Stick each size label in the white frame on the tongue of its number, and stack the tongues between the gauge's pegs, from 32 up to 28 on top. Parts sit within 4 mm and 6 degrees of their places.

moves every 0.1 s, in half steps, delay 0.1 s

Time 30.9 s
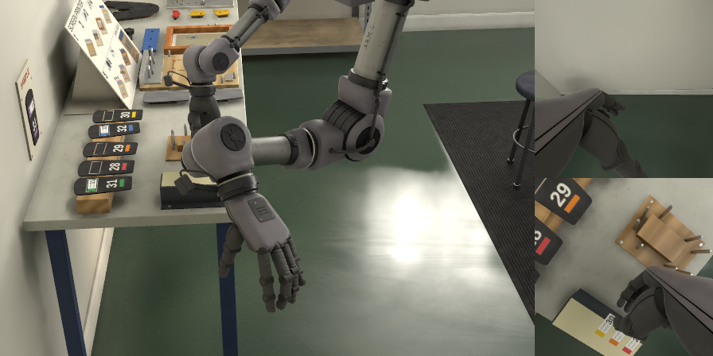C531 R453743680505555416497584555014t515532624i522562625m505562625r489540566l473538560e512648738 L490698493488598483430504571096t515512623i526395624m505394625r484394622l460398603e535674574

hold
R499506496498498498500
R500516488496498499500
R501526480494500499500
R502528473492500499500
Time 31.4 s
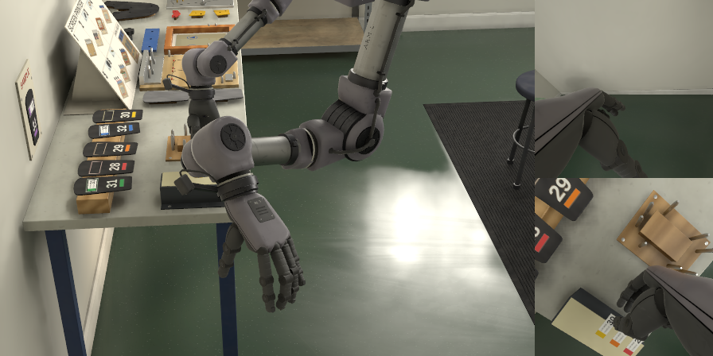C531 R453746678506553415497585553014t515532624i522562625m505562625r489540566l473538560e512649737 L490698493488598483430504571096t515512623i526395624m505394625r484394622l460398603e535674574

R500522472
R500512474
R501504480500500500500t500502500i500498500m500497500
R501500490t500504500i500497500m500496500
Ri500496500m500496500
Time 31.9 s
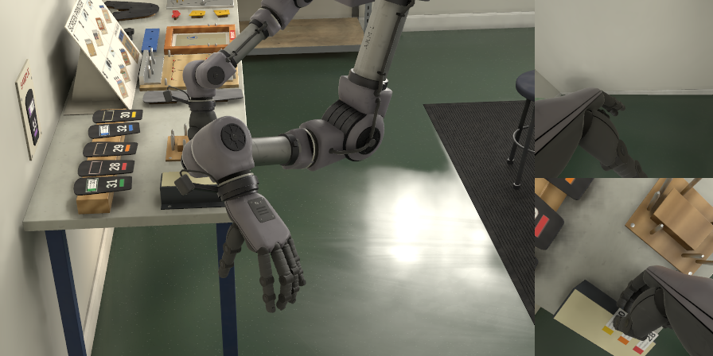C531 R454749672506550414497587550012t515533624i522561625m505560625r489540566l473538560e514655729 L491698493488598483430504571096t515512623i526395624m505394625r484394622l460398603e535674574

R500498502t500504500i500496500m500496500
Rt500503500i500496500m500496500
R500496500t500503500i500496500m500496500
Rt500504500i500496500m500496500
Ri500496500m500496500
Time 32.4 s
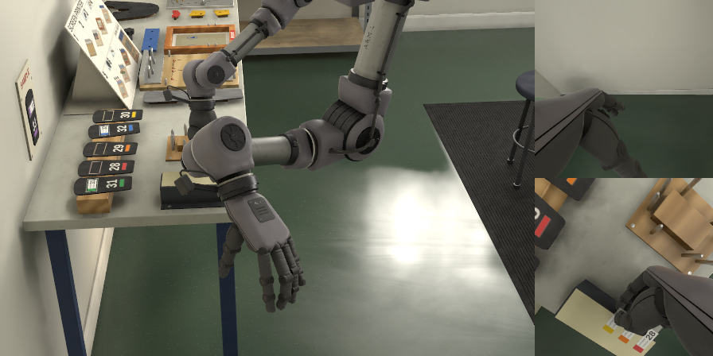C531 R454749672506550414497586550001t515538624i521555625m505554625r489540566l473538560e514655730 L490698493488598483430504571096t515512623i526395624m505394625r484394622l460398603e535674574

Ri500496500
Rt500503499i500499500m500499499l500500499
Rt501508497i500498499m500498498r500500497l500500498
R500494500t501509496i500498498m500497497l500500497
R500480500t501506498m500497499r500500497
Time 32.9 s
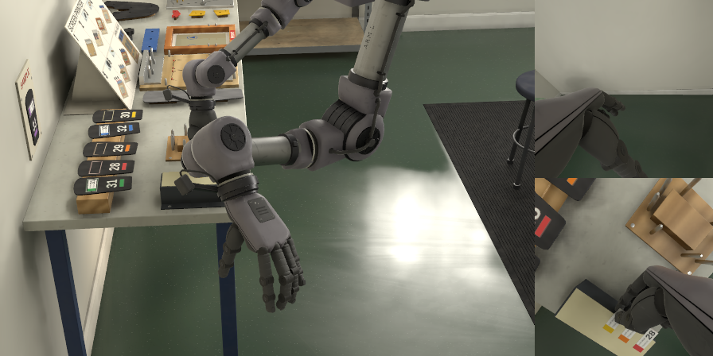C531 R454749672506550414497587550000t515540624i521553625m505553625r489540565l473538558e514655730 L490698493488598483430504571096t515512623i526395624m505394625r484394622l460398603e535674574

R499466504i500497499m500496499r500500497l500500498
R495456507m500497499r500500497l500500498
R484458518502500500500t500504499m500498499r500500497l500500498
R467468537506500501500r500501498l500501498
R447482558510498501500i500498499m500499500
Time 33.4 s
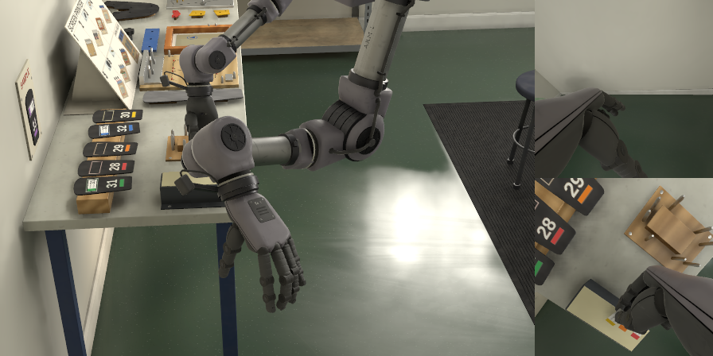C531 R452740674506551414497586551000t515540624i521553625m505551625r489540560l473538555e512650737 L491698493488598483430504571096t515512623i526395624m505394625r484394622l460398603e535674574

R435492571512498500500
R428498578514500502500
R426500581514500502500
R426500581514500502500t500504499r500500501
R428500578516500502500
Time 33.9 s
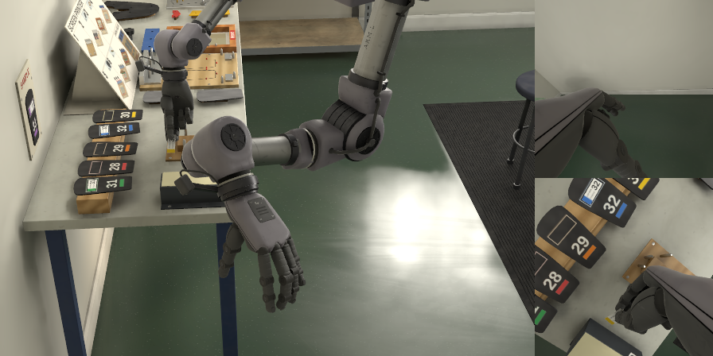C531 R434738693506561421496579561000t515540624i521553625m505552625r488541559l473539554e492639748 L490698493488598483430504571096t515512623i526395624m505394625r484394622l460398603e535674574

R426500581516500502500l500500501
R428500578514500500500
R430500580514500500500
R430500580516498502500
R428500580516498502500
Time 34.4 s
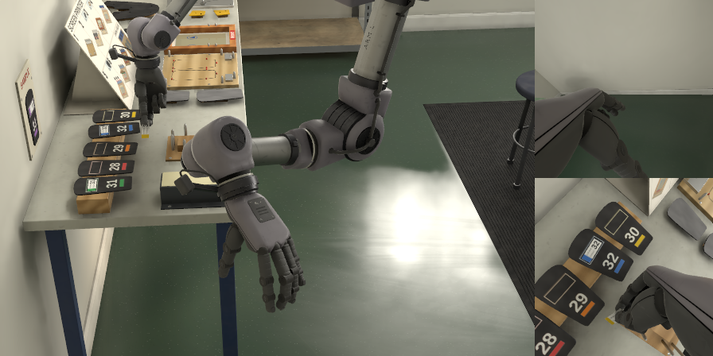C531 R415739715506571430495570571000t515540624i521553625m505552625r488541560l473539555e476632750 L490698493488598483430504571096t515512623i526395624m505394625r484394622l460398603e535674574

R428500580516500502500
R428500578516500502500
R428500578516500502500
R430502576516500502500
R433502574516500502500
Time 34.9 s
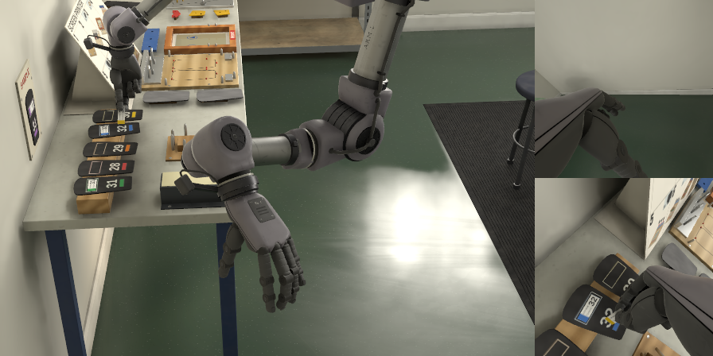C531 R396739736505580440493560580000t515540624i521553625m505552625r488541560l473539555e466637745 L490698493488598483430504571096t515512623i526395624m505394625r484394622l460398603e535674574

R448502560512500500500
R461502542510500501500
R479502523
hold
hold
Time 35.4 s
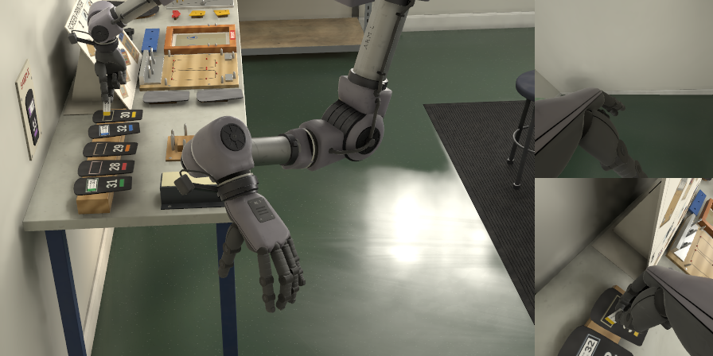C531 R385739748505584447493554584000t515540624i521553625m505552625r488541560l473539555e456644734 L490698493488598483430504571096t515512623i526395624m505394625r484394622l460398603e535674574

hold
hold
R499508494500490500500
R499514490502484502500
R497520494510488503500
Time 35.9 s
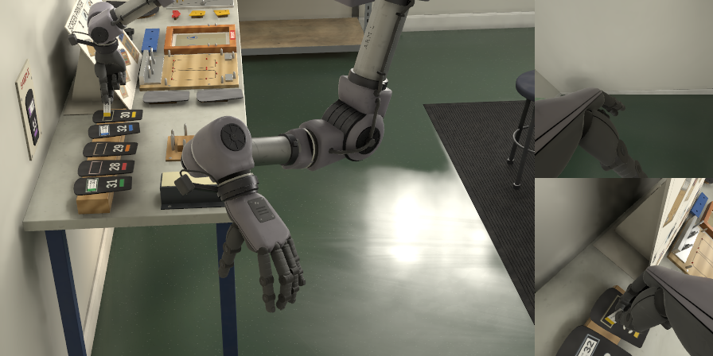C531 R385740748507585447489553584000t515540624i521553625m505552625r488541560l473539555e456645733 L490698493488598483430504571096t515512623i526395624m505394625r484394622l460398603e535674574

R499524504520494501500
R501526506529498502500
R500520502535500503500
R500514498539500505500
R499510492541500505500
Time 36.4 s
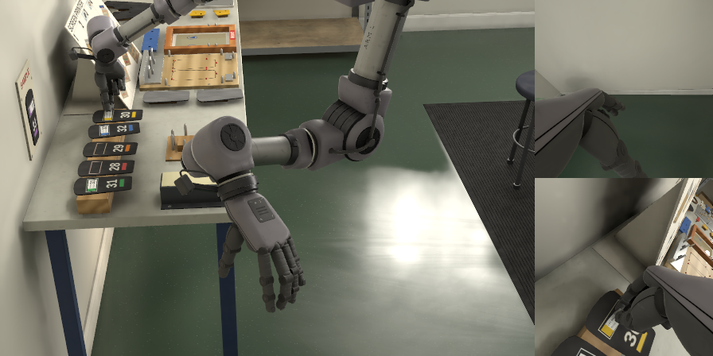C531 R385746749507595468485532593000t515540624i521553625m505552625r488541560l473539555e457652727 L491698493488598483430504571096t515512623i526395624m505394625r484394622l460398603e535674574

R501506490541500505500
R501506490541500505500
R501506492539500503500
R501506490537500503500t501502499i500499500
R505510491527500502500t500501500m500499500
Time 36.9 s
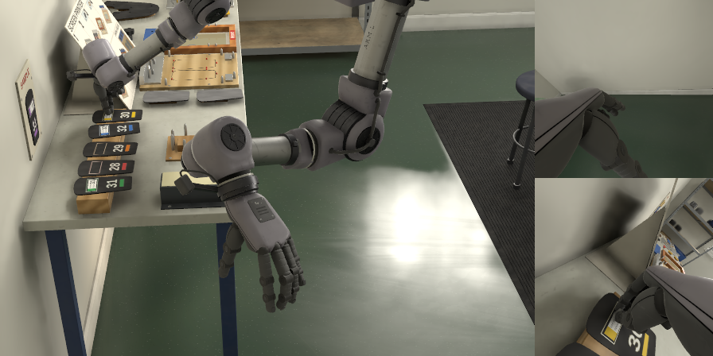C531 R385747748504600504484497599000t515540624i521553625m505552626r488541560l473539555e460661715 L490698493488598483430504571096t515512623i526395624m505394625r484394622l460398603e535674574

R509514493516500502500t500499500i500500499m500500499
R511518494i500500499
R513520494t500497500i500501499m500501499
R512520498
Rt500492502i500502500m500502500
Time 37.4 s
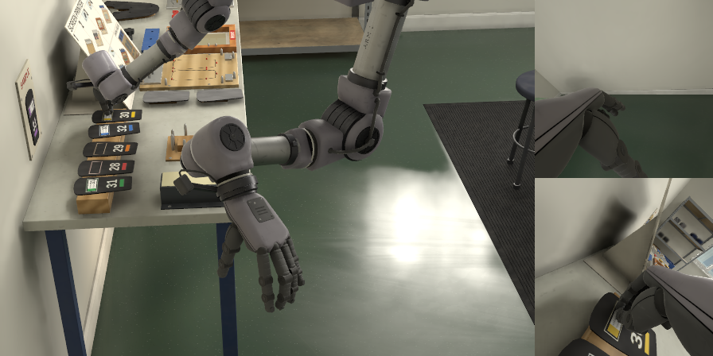C531 R385748747502599514484486598000t515543622i521556625m505555625r488541560l473539555e460664710 L490698493488598483430503571096t515512623i526395624m505394625r484394622l460398603e535674574

R512518502t501486502i501506500m500508500r500500502l500500501
R511516505t501480503i501511500m500513500r500499504l500499503
R511516509t501473503i501515500m500517500r500499504l500499504
R510514511t501468504i501514500m500517499r500499503
R508512513t501465504i501507500m500516499r500500502
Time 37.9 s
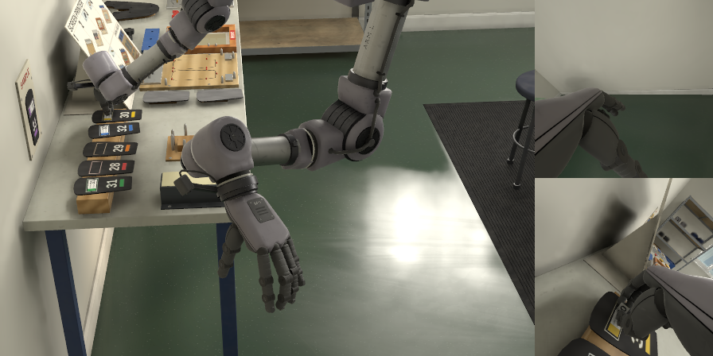C531 R385748747502599514484487598008t515541620i522567625m505563625r489540564l473538558e460664710 L490698493488598483430504571096t515512623i526395624m505394625r484394622l460398603e535674574

R508512511t501463504i500500501m500515499l500500501
R509512505502500498500t501463504i500496501m500512500r500500501
Rt499486505i500501500m500502501
Rt499499503i500501500m500492501r500500498l500500498
Rt499502502r500500497
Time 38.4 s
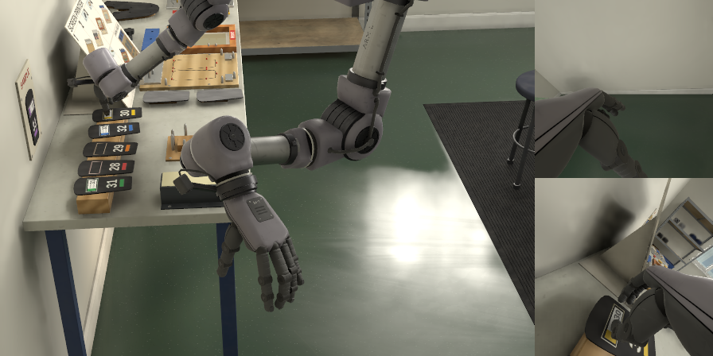C531 R385747751502599515484486598033t516527622i523573626m505577625r489540566l473538559e460663710 L490698494488598483430503571096t515512623i526395624m505394625r484394622l460398603e535674574

Rm500495500r500500497l500500497
R510516503i500500499r500500498
R504506514t500492502i500501499m500501500r500500499
R499496524t500488503i500502500m500503501r500500502l500500502
R500488518t500487502m500505501r500500504l500500503
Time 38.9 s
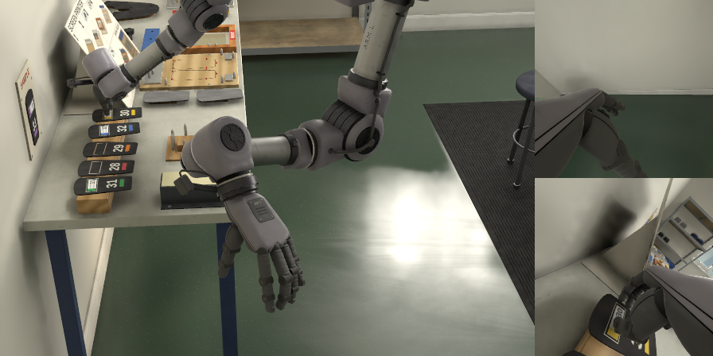C531 R384747750502599514484486598028t515529623i523574625m505571625r489540562l473538556e459663710 L490698493488598483430504571096t515512623i526395624m505394625r484394622l460398603e535674574

R505486503t500490501
R505494491t500495500
R503504492
R503512494
R504512497
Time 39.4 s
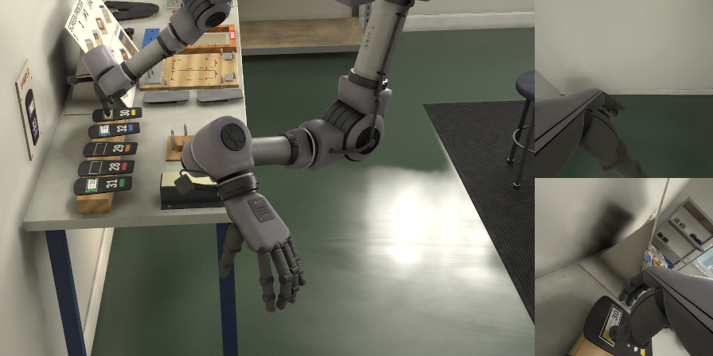C531 R385746751503599515484486598042t515518624i523575625m505575626r489540566l473538559e460662712 L490698493488598483430504571096t515512623i526395624m505394625r484394622l460398603e535674574

R504510499
Rt501502500i500498500m500498500
R504504501t501506501i499494500m500494500
R502498502t501509501i499491500m500491500
R499492506t501512500i499490500m500489500
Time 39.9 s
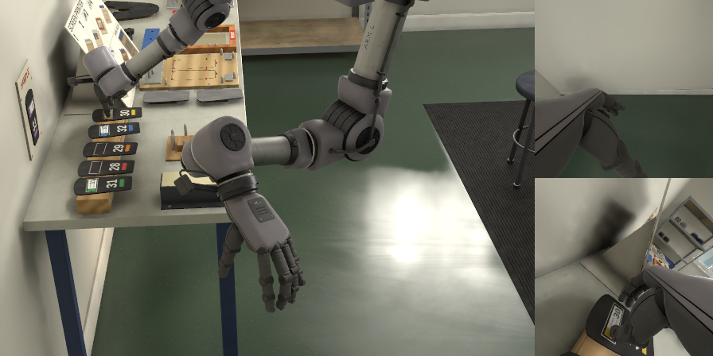C531 R385747750503599514484487598035t514521625i523572626m505572626r489540566l473538559e460662712 L490698493488598483430504571096t515512623i526395624m505394625r484394622l460398603e535674574

R497488510t500505500i499494500m500494500
R496490515t500505500i500495500m500495500
R498496516t500503499i500498499m500498499
R498502516t500505499i500497499m500497499r500500498l500500498
R498504514t500501500i500499500m500499500r500501500l500500501
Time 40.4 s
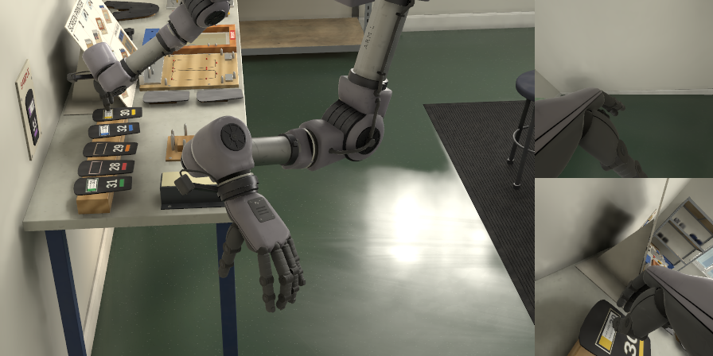C531 R385745754503599514484486598016t515531624i522562625m505562625r489540566l473538559e460661714 L490698493488598483430504571096t515512623i526395624m505394625r484394622l460398603e535674574

R499506508t500503499i500498500m500498499r500500499l500500499
R500508502r500500498l500500499
R500510500t500499500i500501500m500501500r500500501l500500501
R500510500t500498501i500501500m500501501
R502510498r500500502
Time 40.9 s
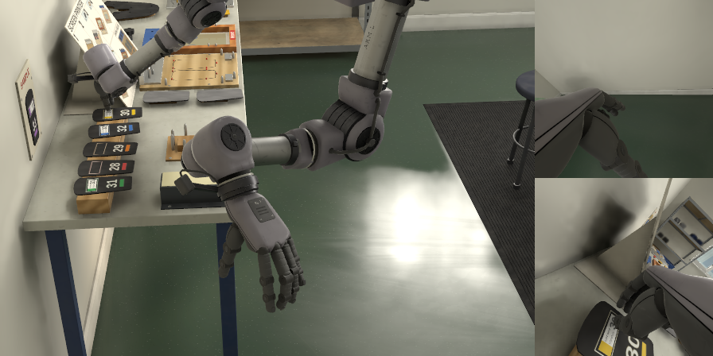C531 R384747755503599515484486598012t515533624i522561625m505561625r489540565l473538559e458661712 L491698493488598483430504571096t515512623i526395624m505394625r484394622l460398603e535674574

R504510497
R506510497
hold
Rt501498501
Rt501497501
R506508499
R506500497496502501500t502496501
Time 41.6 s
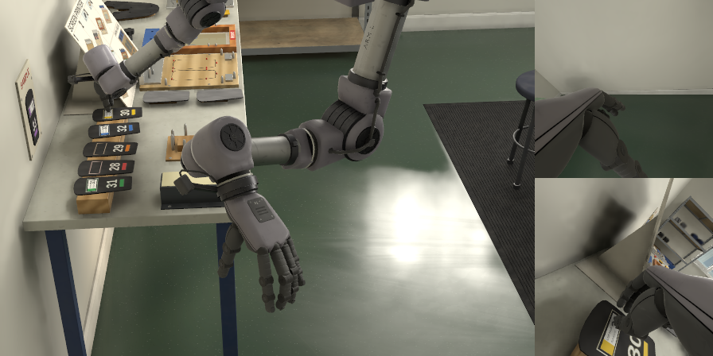C531 R384747755502599514484486598012t514534624i522561625m505561625r489540566l473538560e458662711 L490698493488598483430504571096t515512623i526395624m505394625r484394622l460398603e535674574

R507490495490502501500
R511470488480502503500t501496501
R515454480472500502500t499500500
R537460461466500501500t499501500
R563480443467502498500
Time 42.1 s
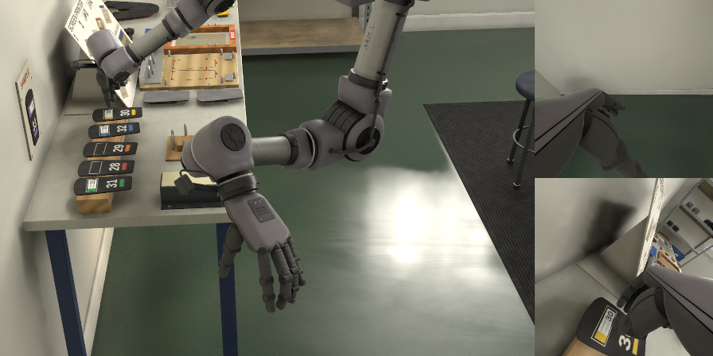C531 R387741751501600499485501599015t516531625i522561625m505561625r489540566l473538560e464657724 L490698493488598483430503571096t515512623i526395624m505394625r484394622l460398603e535674574

R581492430467504496500t500501500
R587496428469502496500
R585498430469502496500
R585500430469502494500
R583500430469502494500
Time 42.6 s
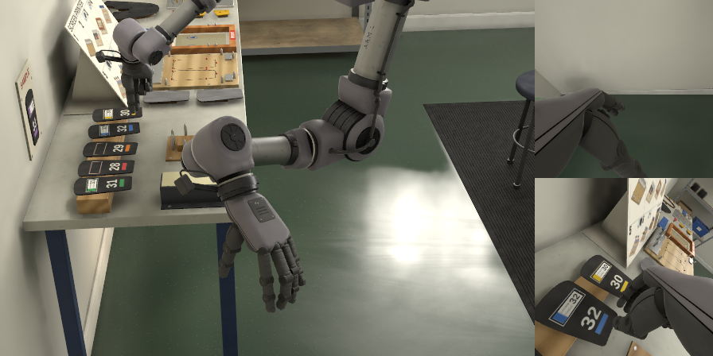C531 R408739732502596472488528595014t515532625i522561625m505561625r489540566l473538560e478645742 L491698493488598483430504571096t515512623i526395624m505394625r484394622l460398603e535674574

R584500432471504496500
R585500430471504496500
R585500430471502496500
R587500430469502496500
R585500430469502496500
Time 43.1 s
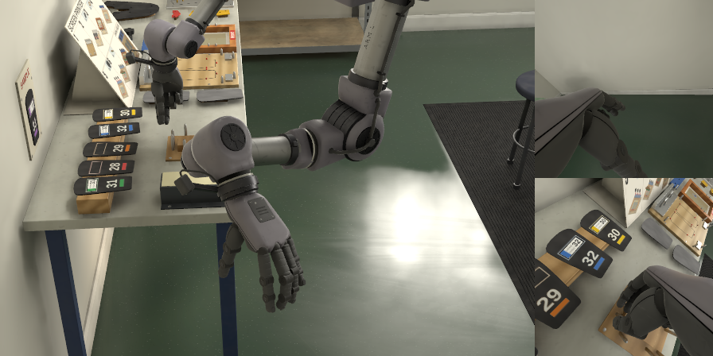C531 R430739714504586449491551586014t515532625i522561625m505561625r489540566l473538560e488637750 L490698493488598483430504571096t515512623i526395624m505394625r484394622l460398603e535674574

R587500430469502496500
R583500430471502496500
R585502430471502496500
R581504430471502496500
R569514430471502498500
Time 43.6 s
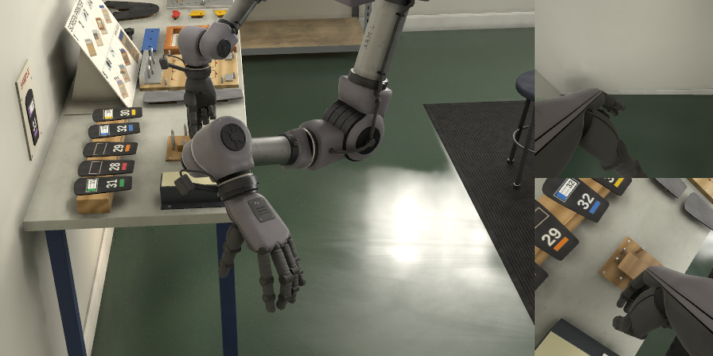C531 R452738694505570429495572570014t515532625i522561625m505561625r489540566l473538560e505637748 L491698493488598483430504571096t515512623i526395624m505394625r484394622l460398603e535674574

R553524432471502498500
R529528446477500497500
R512524466486500498500
R500514486
R501506496
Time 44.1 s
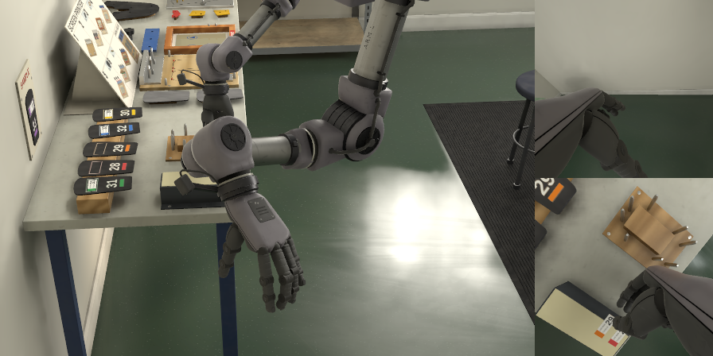C531 R462743680505555416497584555014t515532625i522561625m505561625r489540566l473538560e519645738 L490698493488598483430504571096t515512623i526395624m505394625r484394622l460398603e535674574

hold
hold
R499510492496500501500
R500522484494498501500
R501528476492498499500
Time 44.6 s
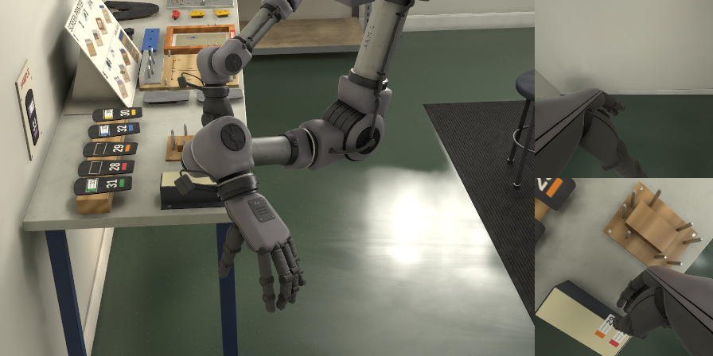C531 R462745679505553416496585553014t515532625i522561625m505561625r489540566l473538560e519646737 L490698493488598483430504571096t515512623i526395624m505394625r484394622l460398603e535674574

R502526473494500499500
R500516474
R503508475t500503500m500498500
R502502486t500506500i500496500m500495500
R499498496m500495500
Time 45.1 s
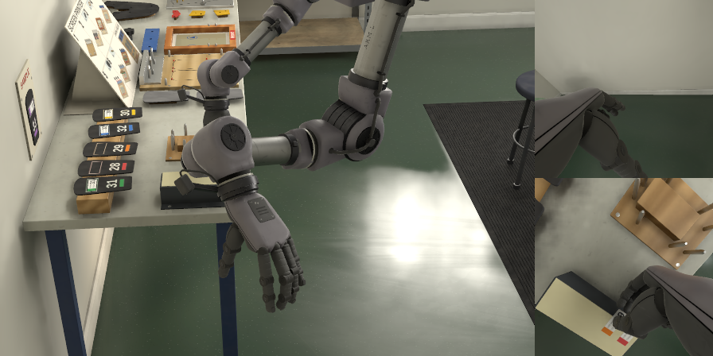C531 R462749673506550414497586550012t515533625i522561625m505560625r489540566l473538560e521653730 L490698493488598483430504571096t515512623i526395624m505394625r484394622l460398603e535674574

Rt500506500i500496500m500495500
R500498500t500505500i500496500m500495500
R502498500t500505500i500496501m500495500
R500496500t500501499i500496500
R500498498t500503499i500496500m500498499
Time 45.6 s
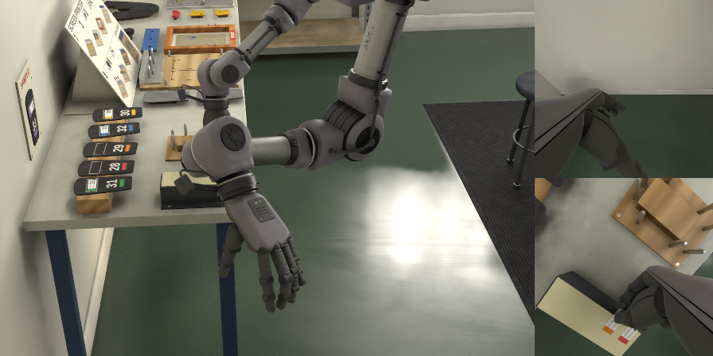C531 R462749673506550414497586550000t515539625i521555626m505554626r489540566l473538560e521653729 L490698493488598483430504571096t515512623i526395624m505394625r484394622l460398603e535674574

Rt500508497i500498498m500497498r500500499l500500499
Rt501512496i500497498m500496498r500500497l500500497
Rt501514495i500497498m500495497
R500498500t501512496m500495498r500500497
R500488500t501510497i500498499m500496498r500500497l500500498
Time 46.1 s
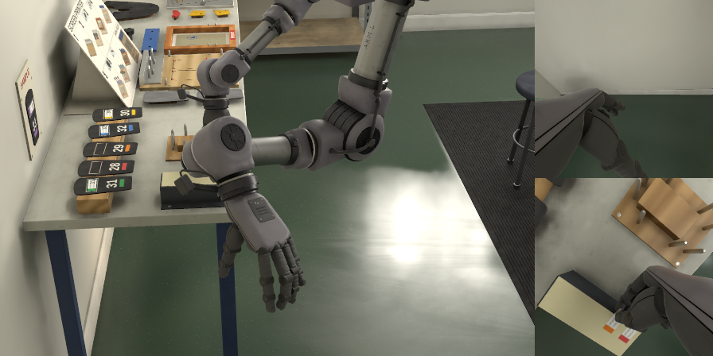C531 R462748672506550414497586550000t515541624i521553625m505553625r489540564l473538557e521653729 L491698493488598483430504571096t515512623i526395624m505394625r484394622l460398603e535674574

R500474502t501508497l500500498
R496462503t501506498m500497498r500500497l500500498
R489456506m500497499l500500498
R465462513504500499500t501505498m500498499r500501498l500501498
R442476522510500501500t501505499
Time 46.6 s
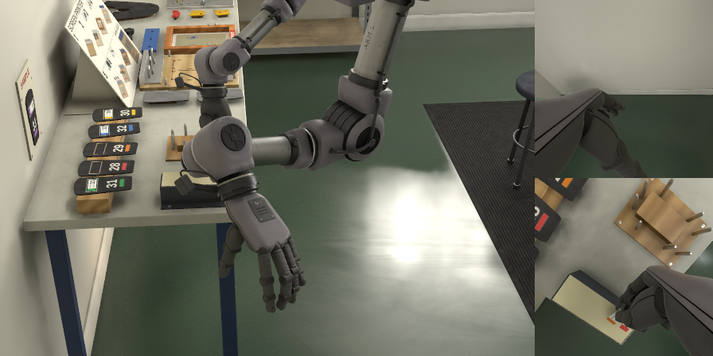C531 R460740673506551414497586551000t515542624i521554625m505552625r489540559l473538554e520649734 L491698493488598483430504571096t515512623i526395624m505394625r484394622l460398603e535674574

R417488529516500502500i500498500
R406496535518502502500t501505499r500500501
R398498540518502502500l500500501
R400500540518502502500i500497499
R398500538520502501500
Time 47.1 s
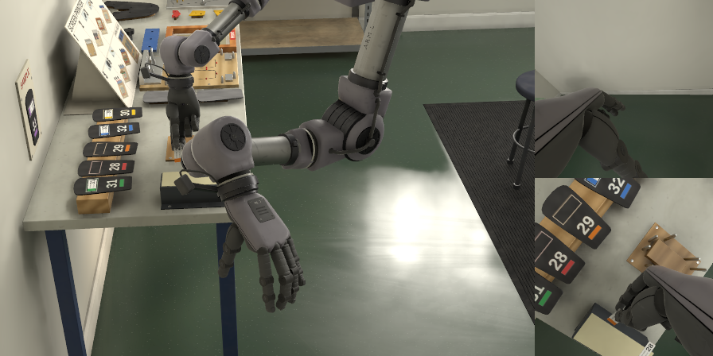C531 R438738682505563422496578563000t515541625i521554625m505552625r488541560l473539554e501648741 L490698493488598483430504571096t515512623i526395624m505394625r484394622l460398603e535674574

R398500538520502501500
R400498538520502501500
R402498538520500501500
R400500538520500501500m500499500
R402500538520502501500
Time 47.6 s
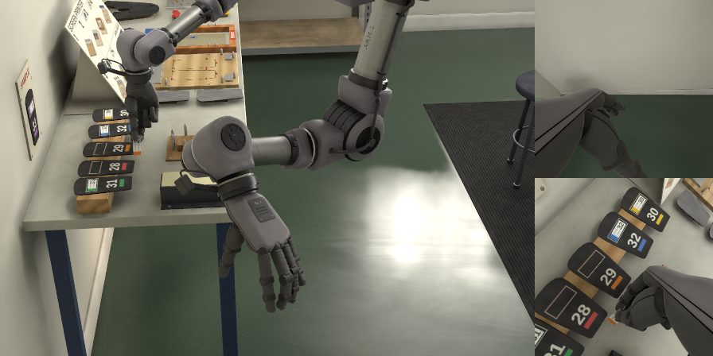C531 R411739693504576435497565576000t515541625i521554625m505552625r488541560l473539554e482651737 L491698493488598483430504571096t515512623i526395624m505394625r484394622l460398603e535674574

R406500535518502502500
R415500532516502502500
R435502523514502500500
R461502513510500501500
R483502506
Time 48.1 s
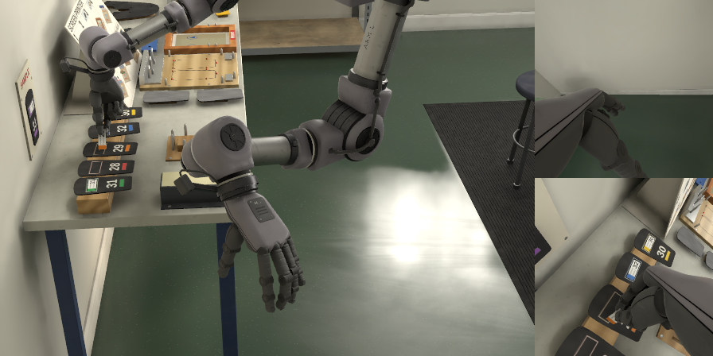C531 R390739701503584446498554584000t515541625i521554625m505553626r488541560l473539554e467657726 L490698493488598483430504571096t515512623i526395624m505394625r484394622l460398603e535674574

hold
hold
hold
R501508494501494506500
R501514490501490510500
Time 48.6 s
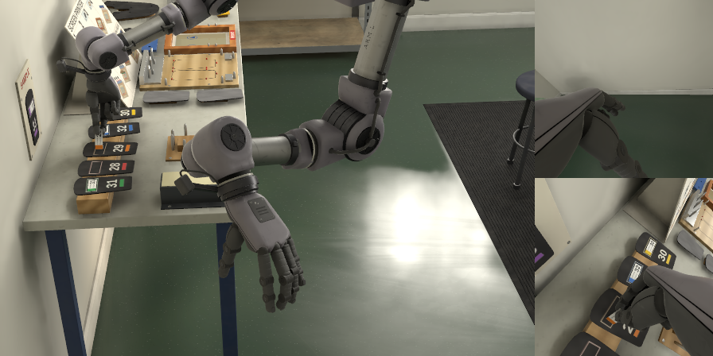C531 R388739702502585447497553585000t515541625i521554625m505553626r488541560l473539554e466658724 L490698493488598483430504571096t515512623i526395624m505394625r484394622l460398603e535674574

R501522496509492507500
R499526506521496503500
R499524506531498502500
R500520500534500501500
R501514494538500501500
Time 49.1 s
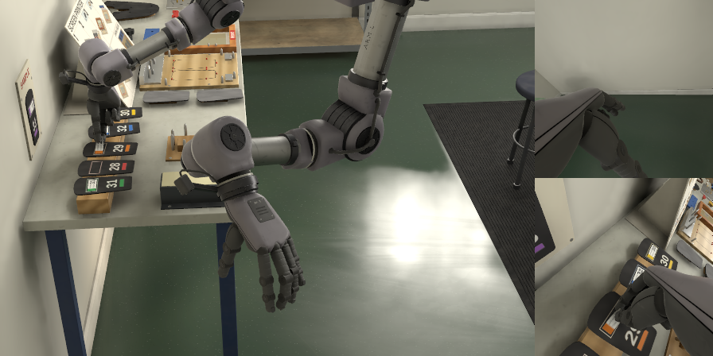C531 R388745703501592461489539592000t515541625i521554625m505553626r488541560l473539554e468663716 L490698493488598483430504571096t515512623i526395624m505394625r484394622l460398603e535674574

R499510492542500500500
R501506490543500502500
R501506490543502502500
R501506492539502503500
R501506490536500501500t500503499i500498499
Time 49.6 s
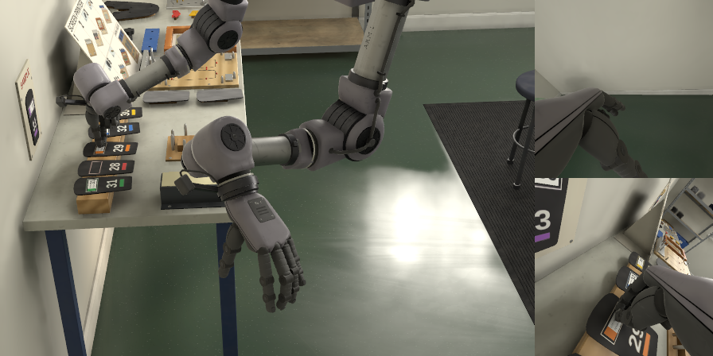C531 R389747702500600497490503599000t515541625i521554625m505553626r488541560l473539554e467671697 L491698493488598483430504571096t515512623i526395624m505394625r484394622l460398603e535674574

R505510491526500500500t500501500i500499500m500499500
R509516493516500500500t500499500i500501500m500501500
R512518496508500501500
R514520498t500498500i500501500m500501500
Rt500496501m500501500
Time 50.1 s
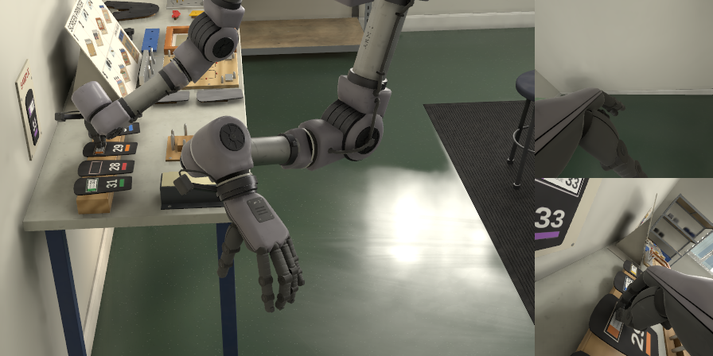C531 R388748701498599514490485598000t515543624i521556626m505555626r488541560l473539554e466672686 L490698493488598483430504571096t515512623i526395624m505394625r484394622l460398603e535674574

Rt500493501i500502500m500503500
R513518504t500487501i501506499m500507499r500500502l500500502
R511516507t500480501i501510499m500511499r500499504l500499503
R509514509t499474502i501514499m500514500r500499505l500499504
R507512509t499468502i501514499m500516499
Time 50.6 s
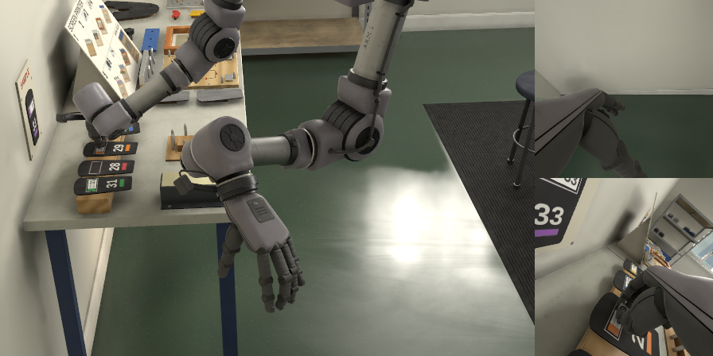C531 R389748701498599514490486598007t516542620i522565625m505562625r489541563l473538557e466672686 L490698493488598483430504571096t515512623i526395624m505394625r484394622l460398603e535674574

R505510509t499467503i501506500m500515499r500500502l500500502
R505508509t499465504i500499501m500515500r500500501
Rt499475505i500502501m500508500r500500501
Rt499489505i500501500m500502501r500500499l500500499
Rt499496504m500493501r500500497l500500498
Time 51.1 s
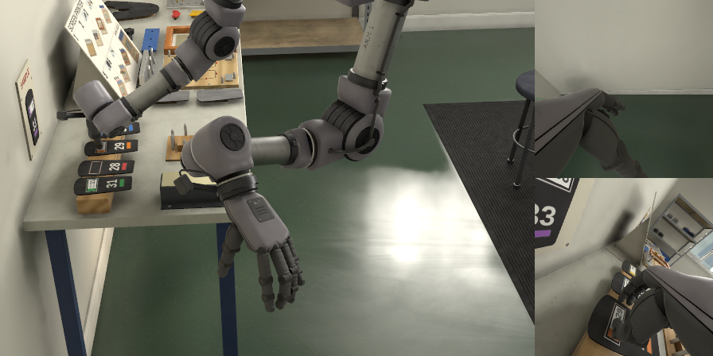C531 R389748704498599515490485598032t516527620i523573625m505576624r489540566l473538559e466672688 L490698493488598483430503571096t515512623i526395624m505394625r484394622l460398603e535674574

R509516493t499498503l500500497
Rm500497500r500500497
R508514503r500501498
R504506512t499491502m500501500r500501500
R501496520t499488502i500501500m500504500r500500503l500500502
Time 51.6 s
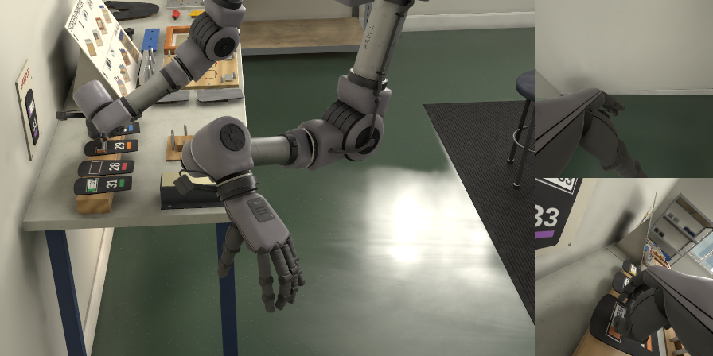C531 R389748703498599514490486598025t516532622i523574625m505569625r489541561l473538556e466672687 L490698493488598483430504571096t515512623i526395624m505394625r484394622l460398603e535674574

R504488514t499488502m500505500r500499504l500500503
R506484501m500504500r500499504l500500503
R505492491
R503504494r500500501
R506512497
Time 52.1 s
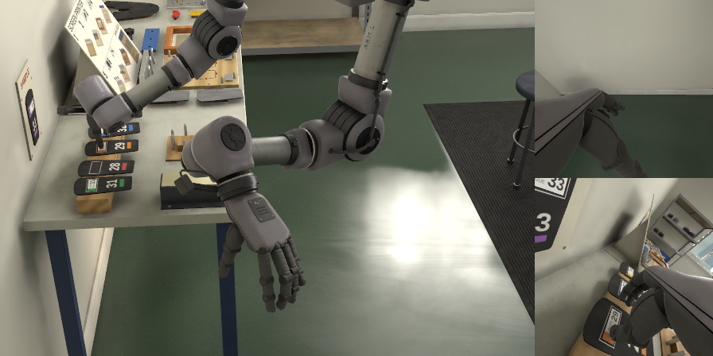C531 R390745704499599514490486598041t515519624i523575625m505574625r489540566l473538559e467672690 L490698493488598483430504571096t515512623i526395624m505394625r484394622l460398603e535674574

R506514499
R504510499
hold
R502502500t501499500
R498496502
R497488508
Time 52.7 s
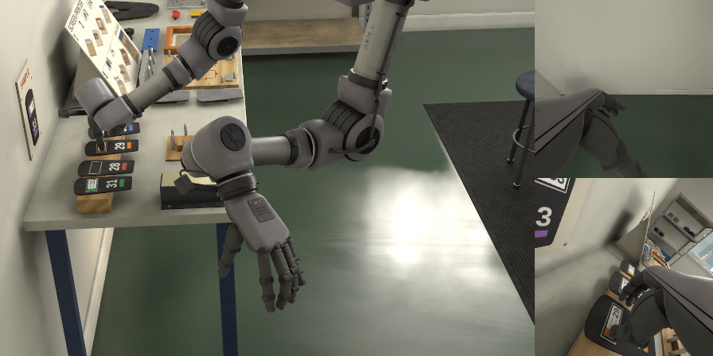C531 R390747704499599514490486599040t514519624i523575625m505575625r489540566l473538559e468672689 L490698493488598483430504571096t515512623i526395624m505394625r484394622l460398603e535674574

R496482517
R496486529
R495494537
R494502531
R497506521
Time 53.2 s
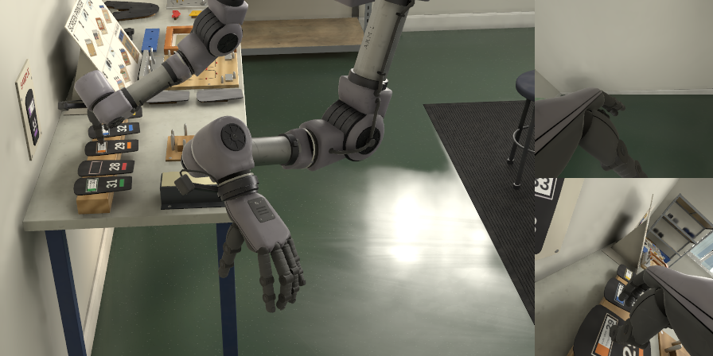C531 R389744709499599514490486598041t515518624i523575625m505575625r489540566l473538559e467671694 L491698493488598483430504571096t515512623i526395624m505394625r484394622l460398603e535674574

R499510508
R500512502
R502514500
R504512497
R502508498
